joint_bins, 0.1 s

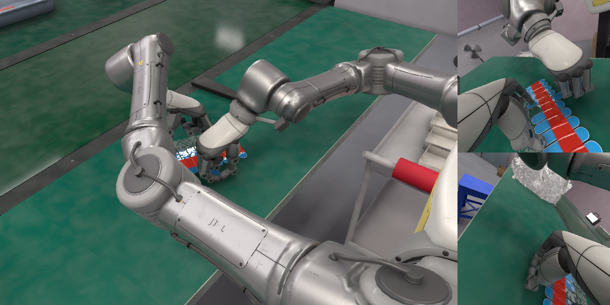R joints 55 49 -56 128 61 -66 23, 542 -47 4, 0 0 -100, 46 89 0, 0, tips 18 41 122, 20 58 124, 7 47 80, -11 44 71. L joints 78 11 -45 52 99 -97 -61, 651 -80 20, -14 9 -99, 50 87 1, 46, tips 12 -8 134, 17 -95 135, 7 -47 79, -11 -44 70. Torso joints 524. Camera 97 504 666, 47 -61 -64, -79 -61 0

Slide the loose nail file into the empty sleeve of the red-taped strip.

128 128 128 127 129 129 126 0 128 129 128 128 128 128 128 128 128 128 128 128 128 128 128 128 128 128 128 114 128 128 128 128 128 128 128 128 128 128 128 128 128
